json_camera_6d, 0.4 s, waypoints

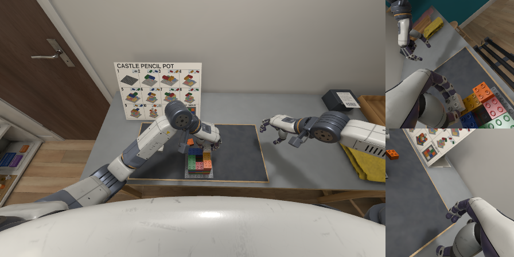R 329 30 637, 1 53 85, -51 -73 46, 55, tips 15 12 124, 24 81 126, 6 81 126, -10 40 66, -21 39 59. L 61 74 608, 0 53 84, -100 0 0, 26, tips 15 -25 124, 24 -66 125, 6 -66 125, -11 -42 56, -22 -42 51. Base. Head -1 58. Camera 697, 0 -53 -85
{"right": {"position": [0.329, 0.030, 0.637], "rotation": [-0.861, 0.433, -0.265, -0.508, -0.729, 0.459], "gripper": 0.055, "thumb": [0.015, 0.012, 0.124], "index": [0.024, 0.081, 0.126], "middle": [0.006, 0.081, 0.126], "ring": [-0.010, 0.040, 0.066], "little": [-0.021, 0.039, 0.059]}, "left": {"position": [0.061, 0.074, 0.608], "rotation": [0.000, 0.845, -0.535, -1.000, 0.003, 0.004], "gripper": 0.026, "thumb": [0.015, -0.025, 0.124], "index": [0.024, -0.066, 0.125], "middle": [0.006, -0.066, 0.125], "ring": [-0.011, -0.042, 0.056], "little": [-0.022, -0.042, 0.051]}, "base": [0.000, 0.000, 0.000], "head": [-0.020, 1.010]}

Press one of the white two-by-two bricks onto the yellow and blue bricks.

{"right": {"position": [0.329, 0.030, 0.637], "rotation": [-0.861, 0.433, -0.265, -0.508, -0.729, 0.459], "gripper": 0.055, "thumb": [0.015, 0.011, 0.124], "index": [0.024, 0.082, 0.126], "middle": [0.006, 0.081, 0.126], "ring": [-0.010, 0.040, 0.066], "little": [-0.021, 0.039, 0.060]}, "left": {"position": [0.061, 0.083, 0.627], "rotation": [0.012, 0.845, -0.534, -1.000, 0.013, -0.002], "gripper": 0.011, "thumb": [0.017, -0.048, 0.118], "index": [0.023, -0.054, 0.122], "middle": [0.006, -0.055, 0.120], "ring": [-0.011, -0.043, 0.056], "little": [-0.022, -0.042, 0.051]}, "base": [0.000, 0.000, 0.000], "head": [-0.020, 1.010]}
